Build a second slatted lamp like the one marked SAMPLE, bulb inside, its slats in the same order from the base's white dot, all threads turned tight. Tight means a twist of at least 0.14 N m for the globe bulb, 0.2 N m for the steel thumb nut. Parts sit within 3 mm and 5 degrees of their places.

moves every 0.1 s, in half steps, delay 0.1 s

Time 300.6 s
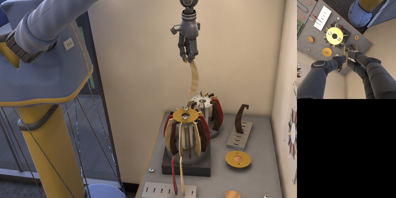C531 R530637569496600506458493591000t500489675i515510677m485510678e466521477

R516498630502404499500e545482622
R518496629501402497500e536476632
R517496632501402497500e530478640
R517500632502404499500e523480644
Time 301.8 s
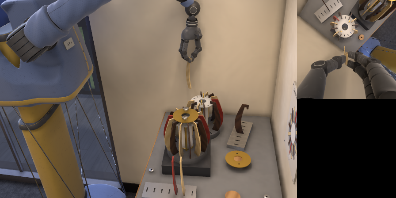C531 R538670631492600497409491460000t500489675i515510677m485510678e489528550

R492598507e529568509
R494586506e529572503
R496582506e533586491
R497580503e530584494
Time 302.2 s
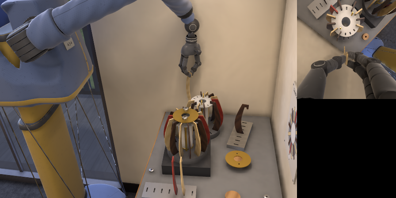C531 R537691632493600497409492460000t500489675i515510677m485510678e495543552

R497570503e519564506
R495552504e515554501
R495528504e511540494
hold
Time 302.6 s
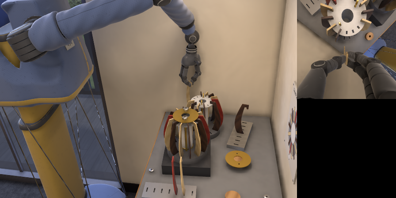C531 R536705633493600497408492460000t500489675i515510677m485510678e500557552

R498498501
hold
hold
hold
hold
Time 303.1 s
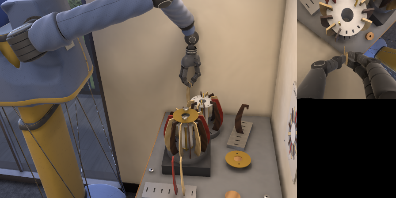C531 R536705633493600497408493461000t500489675i515510677m485510678e501559551

R498498501
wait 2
R504500488
R512502473
R518502460
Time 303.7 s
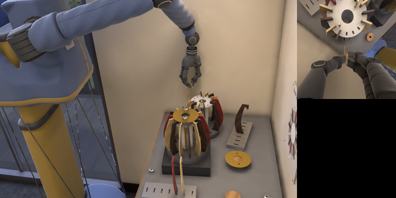C531 R537706631493600497408493461000t500489675i515510677m485510678e501559551

R520504455500498500500
R521506452t500526486i500478489
R519508457
R511512471
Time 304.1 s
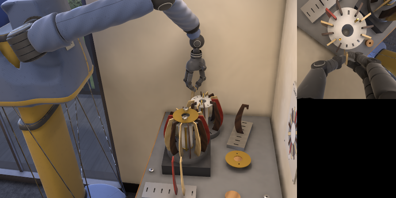C531 R542707621493600498409493460000t500489675i515510677m485510678e501559544

R505518485500500500500
R501512497
hold
hold
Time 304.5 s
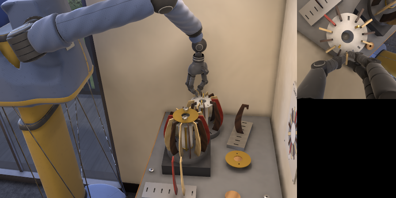C531 R543710618493600498409492460000t500489676i515510677m485510678e502562542

hold
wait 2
R497500503
R496504501
R496506501
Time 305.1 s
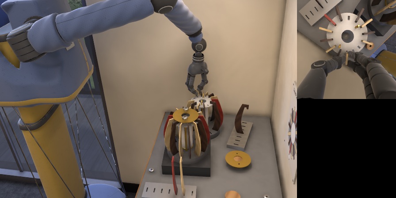C531 R543711618493600498409493460000t500489676i515510677m485510678e501561542

R498508501
R499508503
R497506503
hold
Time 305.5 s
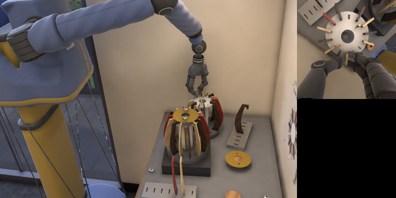C531 R543713618493600498409492460000t500489676i515510677m485510678e502563542

R496502501
hold
R499502503
R499500503
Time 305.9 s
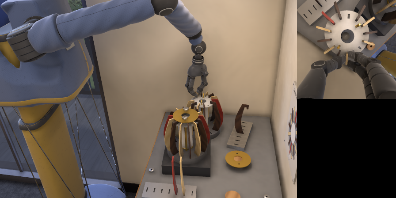C531 R543713618493600498409493460000t500489675i515510677m485510678e502564542

hold
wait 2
Rt500519491i500484493m500483493
Rt500506498i500495498m500495498
Rt500499500i500501500m500501500
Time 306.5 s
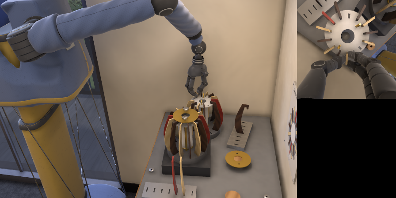C531 R543714618493600498409493460000t500489676i515510677m485510678e502564542

Rt500498500i500502500m500502500
Rt500497500i500503500m500503500
Rt500497499
Rt500497500i500502500
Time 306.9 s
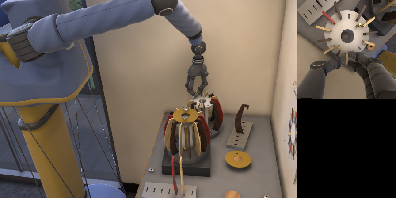C531 R543714618493600498409493460004t500487676i515514678m485513678e502564542

Rt500497500
hold
R499496503
R499492503
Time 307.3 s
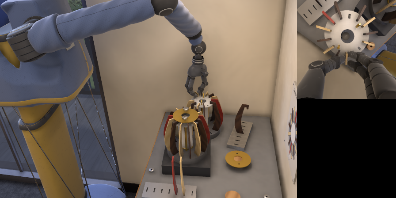C531 R543714618493600498409493460007t500485675i515515678m485514678e502564542

R499484503t500498501
R498476501
R498460501m500502500e494474502
R496438501i500501500e490458501
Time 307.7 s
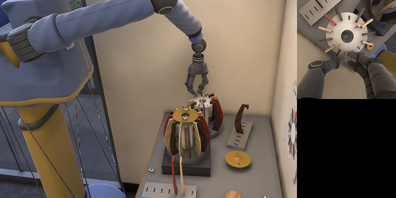C531 R543710618493600498409493460009t500483676i515515678m485514678e502562541

R496408499
R493390487t500499500
R482394455500506500500
R472414421500512500500
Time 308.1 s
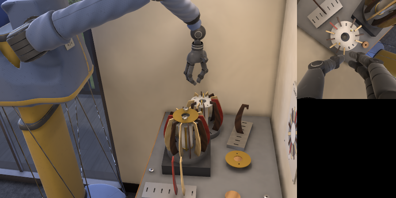C531 R542690616494600498409493460011t500483676i515516678m485516678e498549538

R464448392502514499500e470458390
R459476379502516499500e468474380
R457494373501518497500e467488376
R457498377499518498500e464494379
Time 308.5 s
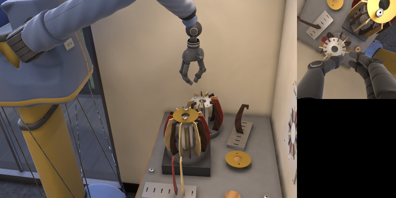C531 R535681592496600500404496471011t500482676i515516678m485516678e491538514

R457500377499518498500e459496383
R457498377499516498500e451498386
R457498377499516498500e445500386
R454500376499518498500e440502390
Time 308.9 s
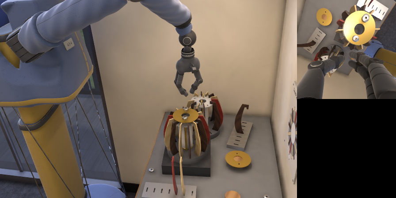C531 R526681565498600501401498483011t500482676i515516678m485516678e481536488

R456498376499518498500e434502392
R457498377499516498500e429506396
R457500377499516496500e424508398
R457500377499518496500e419510401
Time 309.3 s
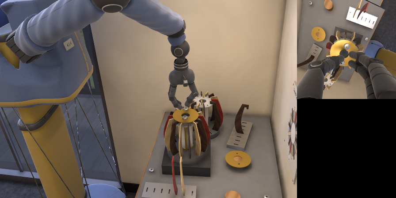C531 R517682537501600502400501496011t500482676i515516678m485516678e466536463

R457498377497518499500e416512407
R457500377497516499500e410518409
R457504379499516496500e405522412
R457518384499518496500e410532419
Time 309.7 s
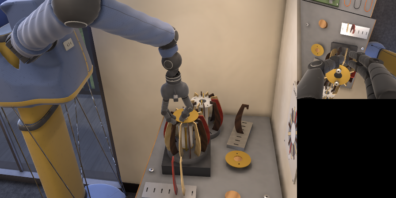C531 R508682510503600501400503509011t500482676i515516678m485516678e446538442

R464548398497516497500e434546434
R472578421497512499500e467560454
R485598458e502562476
R494602489e527566493
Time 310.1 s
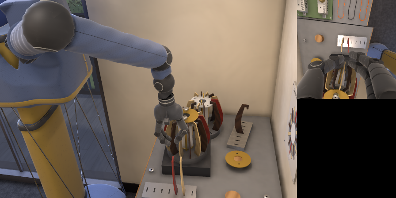C531 R501695490505600501402505519011t500482676i515516678m485516678e431547428

R499580503e522566490
R499550504e507562485
R497520503e497540486
Re495520491
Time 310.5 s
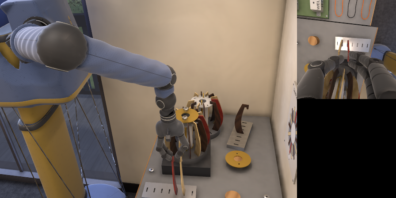C531 R501710489505600500402505519011t500482676i515516678m485516678e436559426

hold
hold
R499498504
hold
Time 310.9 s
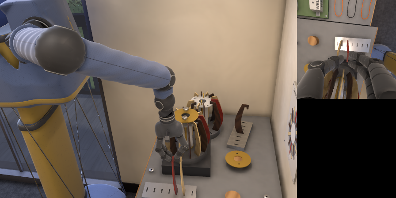C531 R501710489505600500402505519011t500482676i515516678m485516678e435561425

hold
R499496504
hold
hold
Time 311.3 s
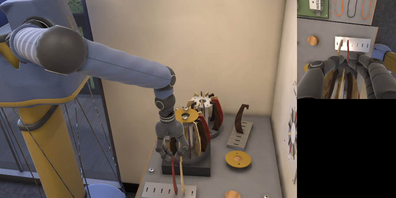C531 R501710490505600500402505519011t500482676i515516678m485516678e436561425

R497500503
R491510503497502499500e494528489
R487522505e491552482
R489528504500502500500e492552484
R496524501e496540489
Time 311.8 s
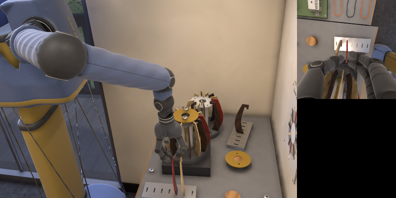C531 R500713490506600499402506520011t500482676i515516678m485516678e435566424

R499514503
R499500504
hold
hold
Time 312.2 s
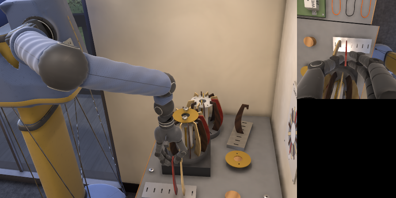C531 R499717490505600499402505520011t500482676i515516678m485516678e435571423

hold
hold
hold
R498496501
hold
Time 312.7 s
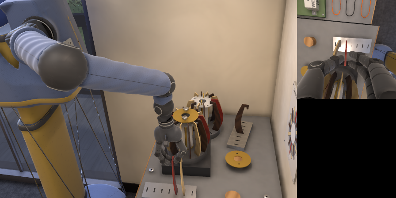C531 R499717490505600499402505520011t500482676i515516678m485516678e435571422

hold
hold
Rt500504501i500496501m500494500
hold
Rt500504500i500495500m500494499
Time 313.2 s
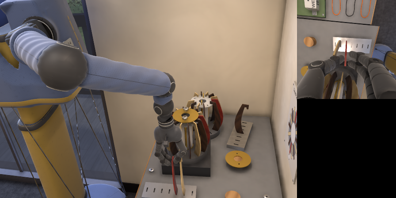C531 R499717490505600499402505520008t500484677i515515678m485514679e435571422

Rt500506500i500494500m500494500
R499488503t500506498i500495498m500495498e488510491
R499472503t500516492i500488494m500487494e480516486
R499464503t500526485i500480489m500479489e474522481
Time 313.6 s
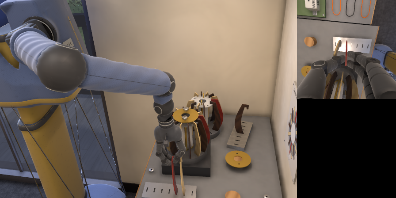C531 R499715490505600499402505520001t500487677i515510678m485510679e434571422

R497464503t500528483i500478488m500477488e474526481
R497474503t500528484i500478489m500477488e480522486
R499486503e488512491
hold
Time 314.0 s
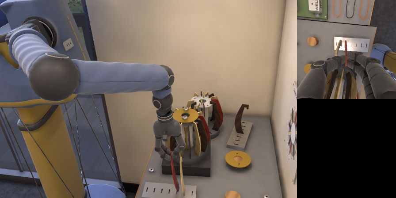C531 R499709490506600500402506520000t500489676i515510677m485509678e429575419

hold
hold
R497472503
R497444503
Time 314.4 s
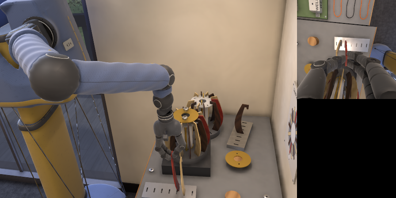C531 R499709490505600499402505520000t500489676i515510677m485509678e429576419

R497420503
R497410503e477462495
R497406503e478454499
R499406503
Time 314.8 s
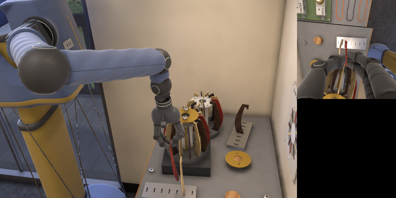C531 R499692490506600499402506520000t500489676i515510677m485509678e425569417

R499406503
R499404503
R499404503e482460502
R498404505e482458504
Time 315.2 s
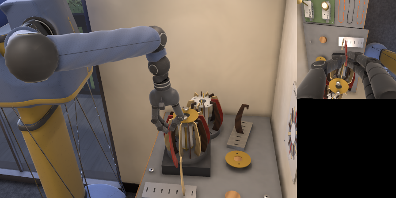C531 R499672489506600499402506520000t500489676i515510677m485509678e420561417

R499406509498502501500e485460505
R500406513499504503500e489462506
R505408526501508502500e503460516
R508416542501514502500e515452524
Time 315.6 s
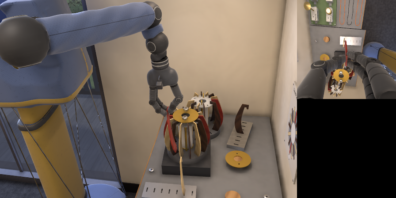C531 R499652491506600499403506522000t500489676i515510677m485509678e417551419

R511432560499522503500e528426543
R517446577499528503500e535398564
R518466587501532504500e539394575
R517480590501534504500e547430566
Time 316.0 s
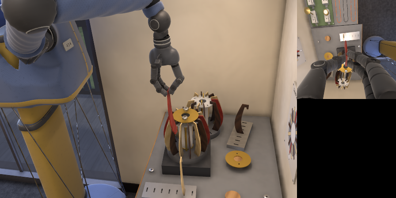C531 R502640504504600498408505539000t500489676i515510677m485509678e423534429

R517492590503534501500e557470554
R517498590503534501500e562490548
R519498589503534501500e562494548
R518498593503536501500e562498550
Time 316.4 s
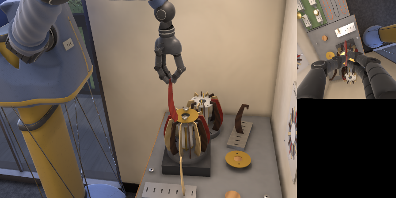C531 R506638523502600498421503561000t500489676i515510677m485509678e435523443

R516498594503536501500e560498551
R517498596504534501500e556500550
R518498593504534501500e553504549
R517498591503534501500e554506551
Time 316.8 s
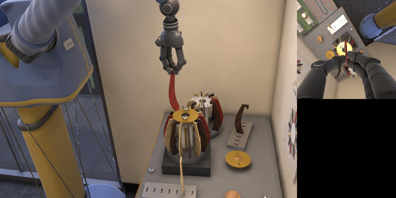C531 R511639543501600499440501580000t500489676i515510677m485509678e449521456

R517498591504534501500e553508553
R517498591504534501500
R517496591504536501500
R516498592503536501500
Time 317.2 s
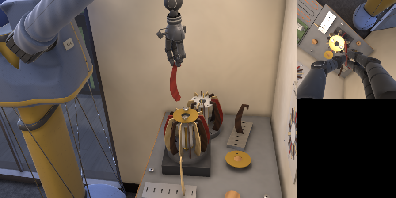C531 R515638562500600501463499593000t500489676i515510677m485509678e461521469

R517498591502534499500e544510559
R518500593504534499500t500527485m500476487e542510559
R517498591504534499500e540512558
R515500590504534499500e541518557
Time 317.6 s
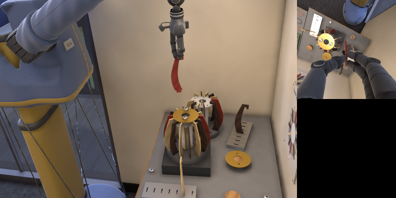C531 R520639582500600503489497599000t500489676i515510677m485509678e471523484

R517508590504534499500e542524559
R518520587504534499500e542528559
R515538579504530499500
R515556567504526499500
